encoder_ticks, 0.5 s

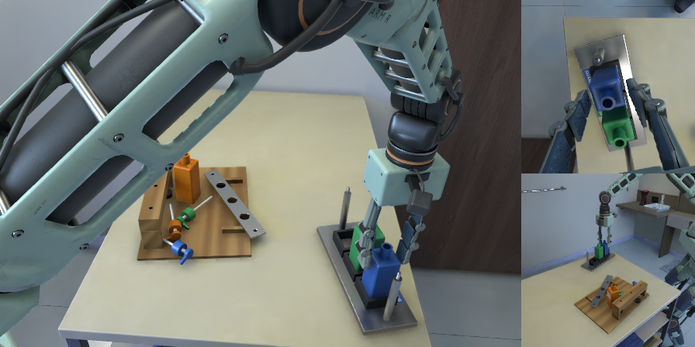R joints 23 46 25 87 -22 52 -49, 588 -64 115, 0 0 -100, -84 54 0, 54. Torso joints 381. Base. Camera 84 -286 623, 58 58 -57, 72 -70 2
2309,2572,2328,3033,1796,2644,1495,54,381,0,0,2048

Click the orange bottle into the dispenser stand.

2315,2542,2343,3024,1805,2683,1469,54,381,0,0,2048
